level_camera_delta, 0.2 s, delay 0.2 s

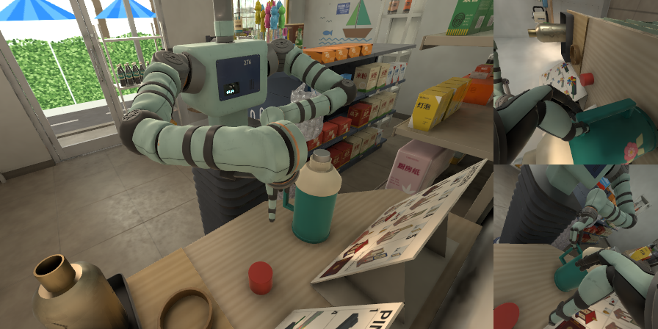R 54 329 376, 0 100 0, 35 0 94, 81, tips 13 -9 104, 18 87 105, 3 88 105. L 106 400 558, 56 70 -44, 62 0 78, 12, tips 13 -24 105, 18 -49 105, 4 -49 105. Base. Camera 559, -2 53 85, 100 4 0

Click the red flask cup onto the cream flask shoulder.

R464585463500527500500t500500500i500500500m500500500 L500500500500500500488t505461479i498529482m500511495
